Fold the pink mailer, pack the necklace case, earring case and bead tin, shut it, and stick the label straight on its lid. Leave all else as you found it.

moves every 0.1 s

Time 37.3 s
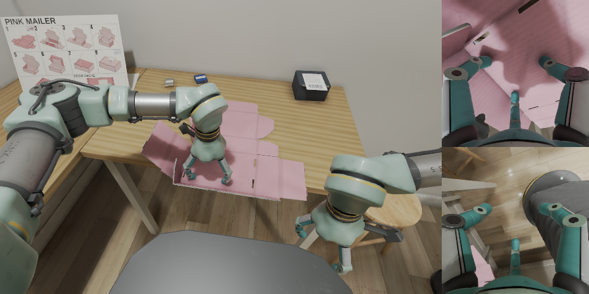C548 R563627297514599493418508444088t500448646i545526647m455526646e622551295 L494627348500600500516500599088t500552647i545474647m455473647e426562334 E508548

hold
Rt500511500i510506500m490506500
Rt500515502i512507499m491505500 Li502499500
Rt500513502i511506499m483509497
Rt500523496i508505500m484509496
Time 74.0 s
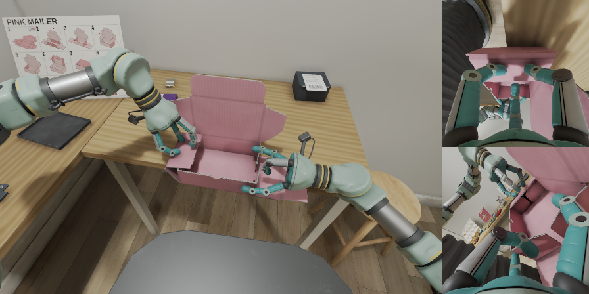C548 R523609341404504527508598516096t500527598i566532646m442534650e615612265 L475611359539592495471517594036t500525644i520486645m476486647e396558321 E508548

L510528496500501519500t500503503
Rt500499499i492511501 L510533498500501521500t500504504i508500504
Ri493511500 L508539499500501519500t500506505i510500505
Ri495512499 L507546501500501517500i511499505
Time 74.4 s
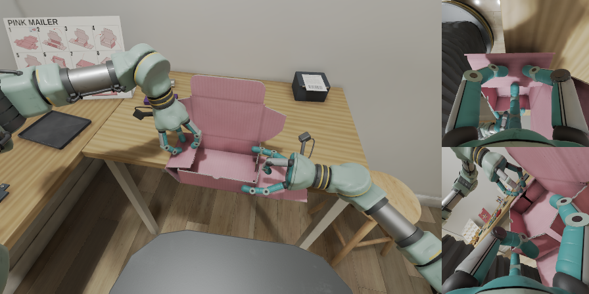C548 R523609341404503527508598516093t500526597i563532648m442533650e615612266 L476612361518598500468506594032t500522644i518488643m477485645e404552328 E508548

R501501502500500500500i497513497 L500501502499500499500t500509505i512498506
Ri499514496 Lt500511506i512497507m499503503
Rt500501501i501515495 Lt500512505i512496507
Ri507518494
